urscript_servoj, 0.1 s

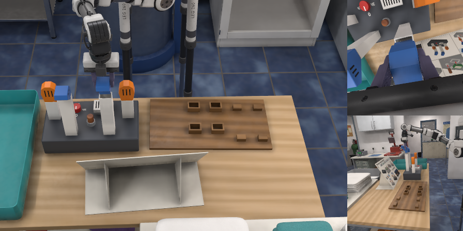R joints 61 112 -80 73 109 -106 17, 767 -210 350, -1 0 -100, 1 100 0, 43. Torso joints 684. Base. Camera 1937 -79 1541, -65 6 -76, 6 100 3
servoj([1.0686, 1.9557, -1.3898, 1.2714, 1.8980, -1.8540, 0.2958])
rq_move(155)
set_torso([0.684])
set_base([0.000, 0.000, 0.0000])

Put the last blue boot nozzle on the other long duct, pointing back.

servoj([1.0710, 1.9510, -1.3906, 1.2781, 1.8952, -1.8499, 0.2985])
rq_move(178)
set_base([0.000, 0.000, 0.0001])
